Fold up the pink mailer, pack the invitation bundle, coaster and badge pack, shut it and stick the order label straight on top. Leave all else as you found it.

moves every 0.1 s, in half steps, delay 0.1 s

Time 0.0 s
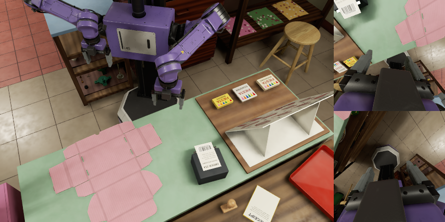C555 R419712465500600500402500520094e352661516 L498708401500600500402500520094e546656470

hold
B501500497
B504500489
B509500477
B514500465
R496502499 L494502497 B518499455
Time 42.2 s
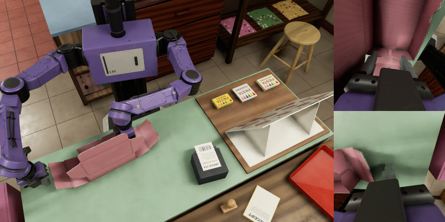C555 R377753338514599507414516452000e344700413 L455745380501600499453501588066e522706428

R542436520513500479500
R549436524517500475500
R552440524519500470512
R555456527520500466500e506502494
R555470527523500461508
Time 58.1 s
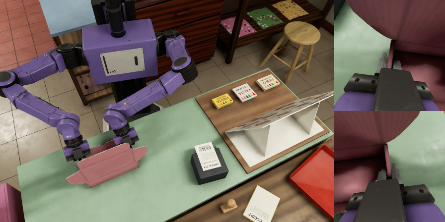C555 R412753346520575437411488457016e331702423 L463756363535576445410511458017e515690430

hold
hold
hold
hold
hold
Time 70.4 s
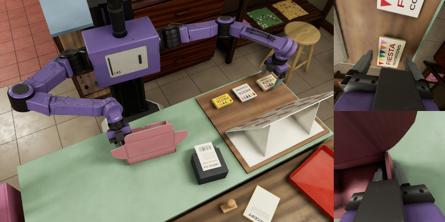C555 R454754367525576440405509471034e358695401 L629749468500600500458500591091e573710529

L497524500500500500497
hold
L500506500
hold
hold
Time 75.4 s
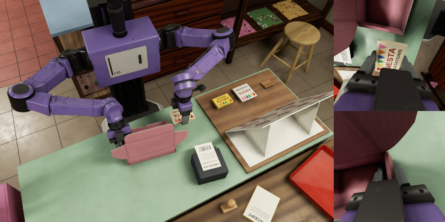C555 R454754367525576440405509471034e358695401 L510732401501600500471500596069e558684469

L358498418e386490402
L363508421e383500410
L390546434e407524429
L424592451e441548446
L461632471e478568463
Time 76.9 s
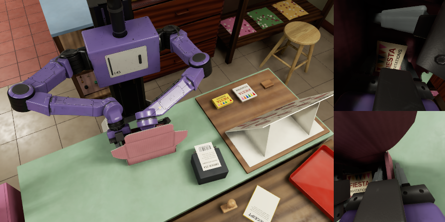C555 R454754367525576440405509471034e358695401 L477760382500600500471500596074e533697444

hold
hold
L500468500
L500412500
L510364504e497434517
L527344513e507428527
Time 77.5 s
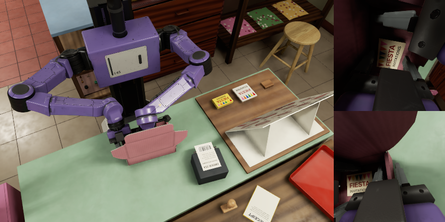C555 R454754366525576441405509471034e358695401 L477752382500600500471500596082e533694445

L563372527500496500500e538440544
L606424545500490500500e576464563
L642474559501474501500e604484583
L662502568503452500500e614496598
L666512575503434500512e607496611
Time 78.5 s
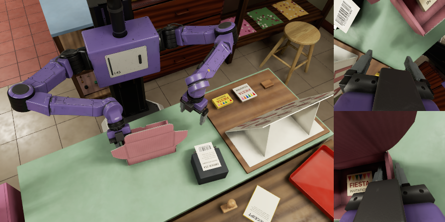C555 R454754367525576441405509471034e358695401 L528735406500600499421500561094e563684479

L649514606503418500500e544542636
L649512606503418500500e533550630
L649514606503418500500e523560623
L649514606503418500500
L649514606501418499500
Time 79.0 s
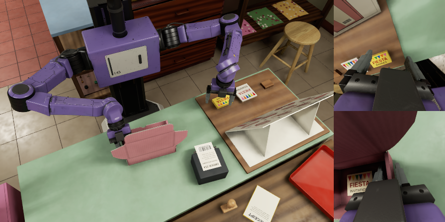C555 R454754367525576440405509471034e358695401 L559737427499600499400500508094e573692507

L649514606501418499500
L648522604501430499500
L645538601503452500500
L621548586503474500500
L579548557
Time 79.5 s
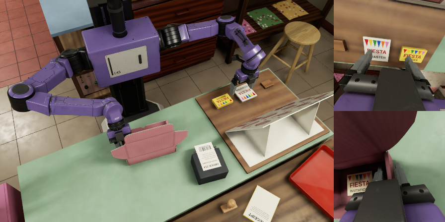C555 R454754367525576440405509471034e358695401 L589741448499600499408499461094e573707526

L541536530
hold
hold
hold
hold
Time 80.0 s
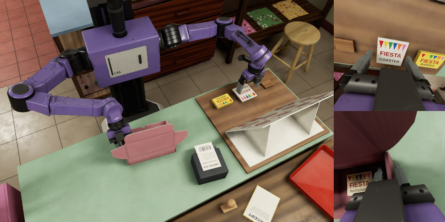C555 R454754367525576440405509471034e358695401 L597746453500600500409500458094e572712530

hold
L490512496506498486500
L482522493510498476500
L482530493511498477500
L489530497
L501524501
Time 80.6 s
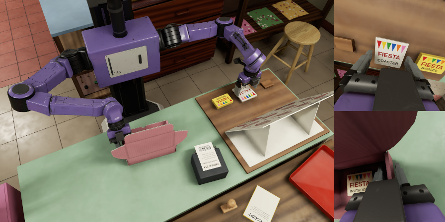C555 R454754367525576440405509471034e358695401 L595749452509599504410510458094e572712530

L508518506497500503500
L510514504493500513500
L506512503489500523500
L503510500491500520500
hold
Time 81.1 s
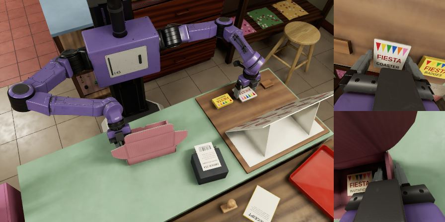C555 R454754367525576440405509471034e358695401 L596754453505600503410506457094e572713531

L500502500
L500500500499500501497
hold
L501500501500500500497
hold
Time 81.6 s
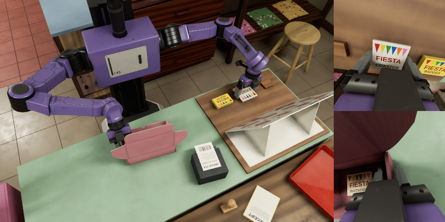C555 R454754367525576440405509471034e358695401 L596754453500600500410500457091e572714532

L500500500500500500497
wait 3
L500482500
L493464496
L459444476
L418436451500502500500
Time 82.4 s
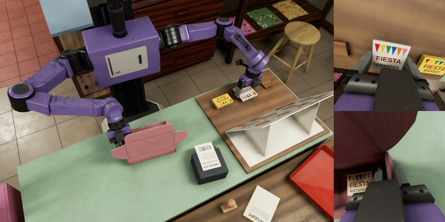C555 R454754367525576440405509471034e358695401 L596752453500600500410500457090e572713531

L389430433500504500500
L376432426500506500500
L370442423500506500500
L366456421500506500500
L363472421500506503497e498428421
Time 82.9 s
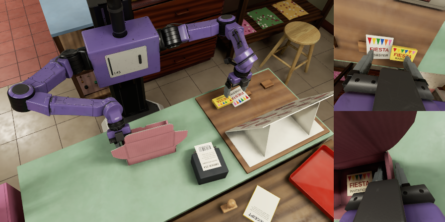C555 R454754367525576440405509471034e358695401 L576739440501600500409501460087e574703522

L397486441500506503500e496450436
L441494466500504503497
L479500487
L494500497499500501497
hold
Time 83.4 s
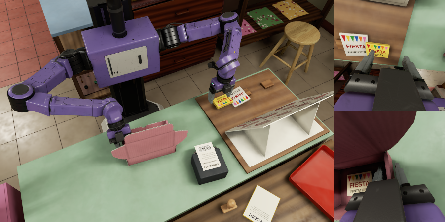C555 R454754366525576440405509471034e358695401 L557735430500600501407501463081e573693511

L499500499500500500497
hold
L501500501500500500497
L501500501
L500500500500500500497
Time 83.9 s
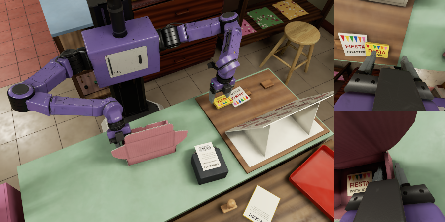C555 R454754367525576440405509471034e358695401 L557735430500600500407500462072e573693511

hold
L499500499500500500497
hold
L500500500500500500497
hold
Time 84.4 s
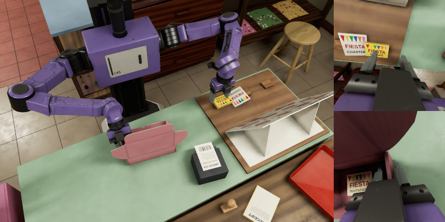C555 R454754367525576440405509471034e358695401 L557735430500600500407500462066e573693511

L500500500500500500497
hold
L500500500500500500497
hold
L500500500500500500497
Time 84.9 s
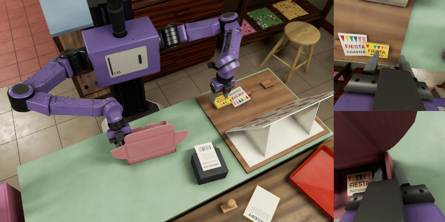C555 R454754367525576440405509471034e358695401 L557735430500600500407500462057e573693511

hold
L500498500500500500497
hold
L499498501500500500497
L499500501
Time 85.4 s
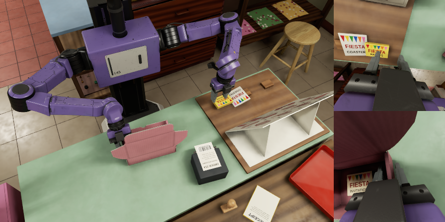C555 R454754367525576440405509471034e358695401 L557735430500600500407500462051e573693511

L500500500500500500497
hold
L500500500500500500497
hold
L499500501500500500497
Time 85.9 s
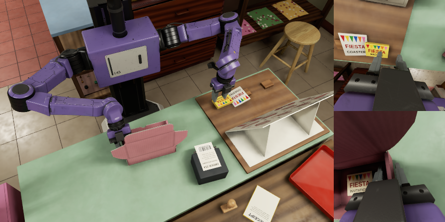C555 R454754367525576440405509471034e358695401 L557735430500600500407500462042e573693511

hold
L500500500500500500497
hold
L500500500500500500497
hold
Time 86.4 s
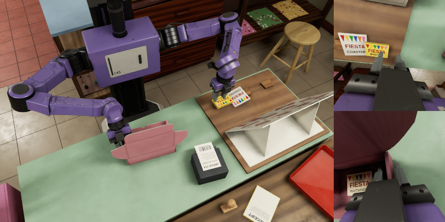C555 R454754367525576440405509471034e358695401 L557735430500600500407500462036e573693511

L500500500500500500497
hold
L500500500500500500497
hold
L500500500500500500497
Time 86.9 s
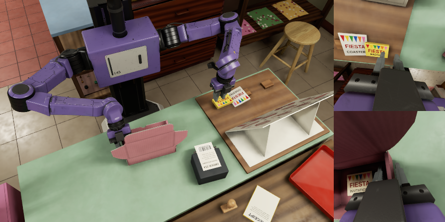C555 R454754367525576440405509471034e358695401 L557735430500600500407500462027e573693511

L510500507501516499540
L528504517506546497540
L545506529510574496540
L555508536514592494532
L558508539516596493500
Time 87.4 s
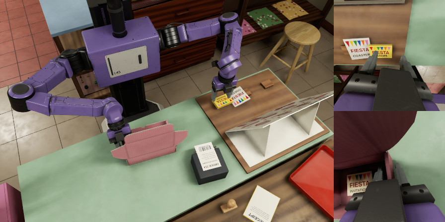C555 R454754367525576440405509471034e358695401 L560736432502600503402502482071e573694512

L558508539516598493500
L559510537516598493500
L558512536516598496500
L556518534516598496500
L555524533514598494500
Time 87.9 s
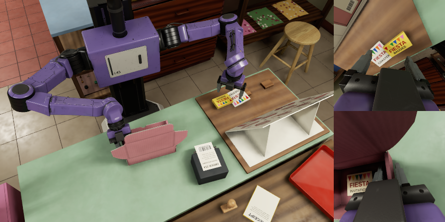C555 R454754367525576440405509471034e358695401 L573738439510599509413504550094e574699517

L549534530513586493500
L544544527511568494500
L537544520507544496500
L524536513
L516522507
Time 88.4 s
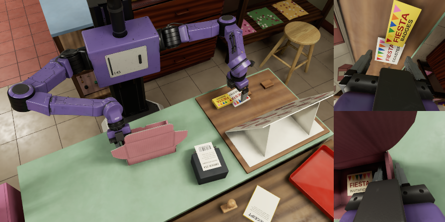C555 R454754367525576440405509471034e358695401 L583745445519598510454500589094e574705523

hold
L501504501
hold
hold
hold
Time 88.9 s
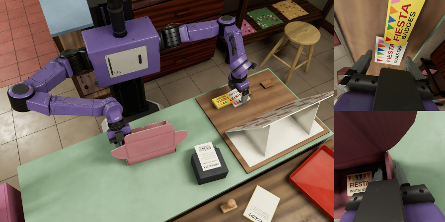C555 R454754367525576440405509471034e358695401 L585748446520598509457500590094e574707524

L501510499511498506500
L504522499523494511500
L507530499523494511500
L507532501
L501524507504500501500
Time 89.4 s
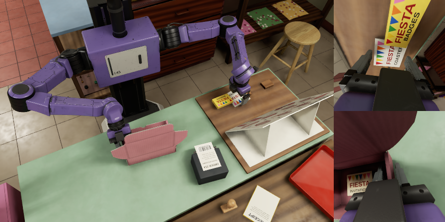C555 R454754366525576440405509471034e358695401 L585751446515597519455489589094e574704520

L498514513497502497500
L497512511487504493500
L499514507479504490500
L501512504480504491500
hold
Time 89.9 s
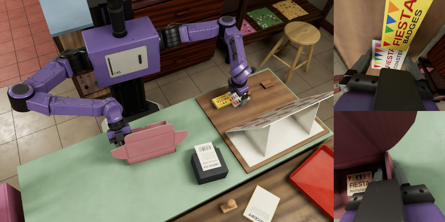C555 R454754367525576440405509471034e358695401 L585755448518597513456496590094e574707523

hold
hold
hold
L500500500500500500496
hold
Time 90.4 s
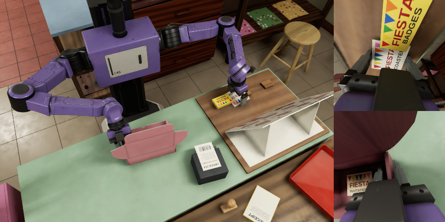C555 R454754367525576440405509471034e358695401 L586756448520598509457500590094e573709526

L500500500500500500496
L500500500500500500496
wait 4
L507496504
L513488507499500501500
L516472507493500513500
L510454504487498524500
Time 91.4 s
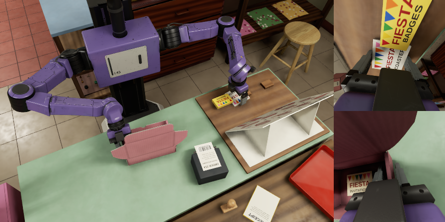C555 R454754367525576440405509471034e358695401 L586755448519598509457500590090e573709527

L485424490489492523500
L452402471491484514500
L417404450496470504500
L393426434497456503500e509442432
L379456426497446503500e506444424
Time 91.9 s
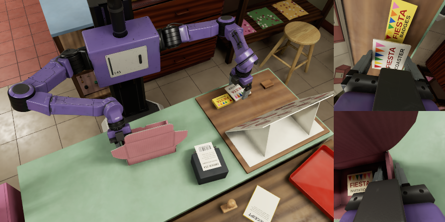C555 R454754367525576440405509471034e358695401 L582741445508600503450501587090e573706525

L372478421497442503500
L366490418497442503500
L363492418496442501500
L363494418496442501500
L363494418494440503500e471438399
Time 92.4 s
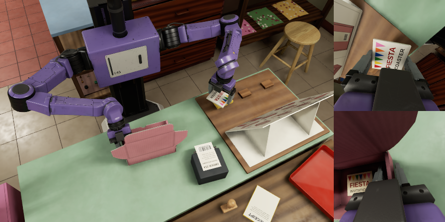C555 R454754367525576440405509471034e358695401 L556734429505600504420501560090e573693507

L365494417494440503500e463442397
L363494418494440503500e453444395
L363494418494442503500e441444395
L363496418494442503500e431446396
L365496417494442503500e422452398
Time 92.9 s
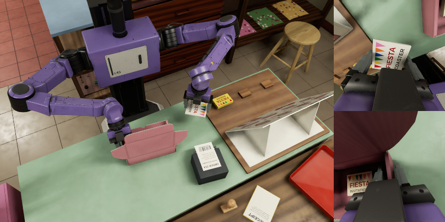C555 R454754367525576440405509471034e358695401 L528733413503600503402502522090e565680486

L365496417494440503500e412456402
L365494417494440503500e402462406
L365494417494444503500e393470409
L365494417496460501500e387482412
L368502420e387500414
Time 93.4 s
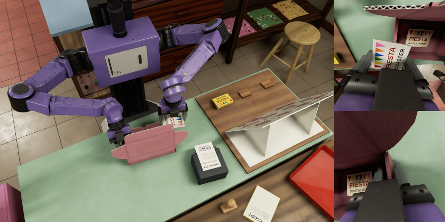C555 R454754367525576440405509471034e358695401 L500732397501600501402501480090e546671466

L389534430
L416572443
L451614461
L479632479e490562459
L494614491e504552473
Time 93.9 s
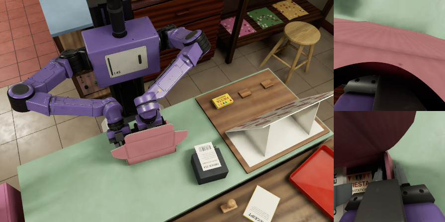C555 R454754367525576440405509471034e358695401 L479741383501600501404501471090e527675450

L500580497
L501540499499500501500
hold
L501504501
hold
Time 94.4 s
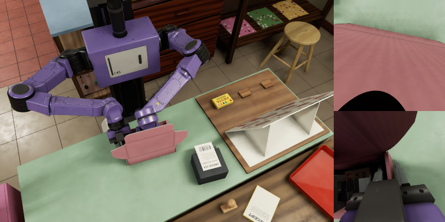C555 R454754367525576440405509471034e358695401 L478756382500600500404500471090e527682447

hold
L501504501500500500510
hold
L500494500
L500448500
